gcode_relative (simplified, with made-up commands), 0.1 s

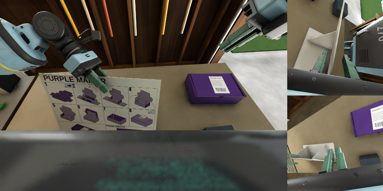R 420 -240 1213, 25 35 -90, 0 -93 -36, 9. L 364 125 1100, -41 -61 -68, -88 7 48, 40. Base. Head 0 56. Camera 123 0 1399, 56 0 -83, 0 -100 0

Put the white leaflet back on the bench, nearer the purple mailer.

T1 G91 G1 X0.0 Y0.0 Z0.0 A0.0 B0.0 C0.0 S9.3
T2 G91 G1 X9.5 Y13.5 Z15.0
